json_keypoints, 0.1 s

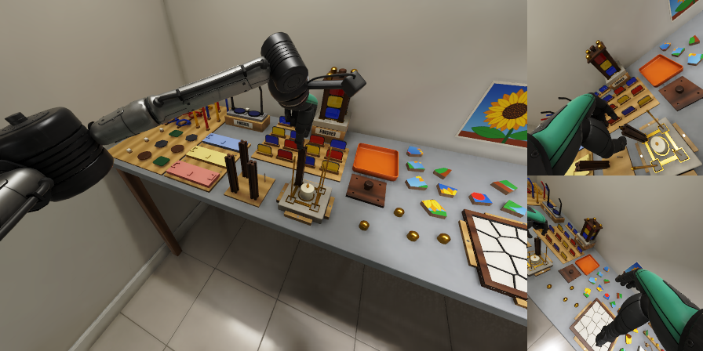R 408 -364 418, 1 0 -100, 100 -1 1, 96, tips 15 -12 123, 21 106 124, 4 106 125, -13 107 122, -28 104 102. L 601 -10 181, 3 -2 -100, -96 26 -4, 22, tips 15 -21 124, 15 -72 125, 6 -44 74, -10 -40 66, -21 -39 59. Base. Head 9 33. Camera 161 13 461, 72 13 -68, 15 -99 -3
{"right": {"points": [407.5, -364.1, 537.9, 350.2, -363.5, 417.5, 466.2, -364.6, 418.2], "thumb": [14.9, -12.0, 123.1], "index": [21.1, 105.7, 124.2], "middle": [3.9, 106.3, 125.3], "ring": [-12.5, 106.7, 121.6], "little": [-28.1, 104.4, 102.2]}, "left": {"points": [597.2, -7.5, 301.3, 580.6, -4.7, 180.7, 621.0, -15.6, 182.1], "thumb": [15.3, -21.3, 124.0], "index": [15.0, -72.5, 125.3], "middle": [6.4, -43.8, 74.0], "ring": [-9.8, -40.4, 65.7], "little": [-21.1, -39.5, 59.3]}, "base": [0.0, 0.0, 0.000], "head": [0.151, 0.581]}

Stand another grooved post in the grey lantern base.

{"right": {"points": [407.4, -363.9, 537.9, 350.2, -363.3, 417.6, 466.2, -364.3, 418.3]}, "left": {"points": [587.9, 16.1, 308.9, 571.2, 19.0, 188.3, 611.5, 8.1, 189.7], "thumb": [15.4, -21.0, 124.0], "index": [15.1, -71.4, 125.2], "middle": [6.3, -44.1, 73.8], "little": [-20.9, -39.5, 59.4]}, "base": [0.1, 0.0, 0.000]}
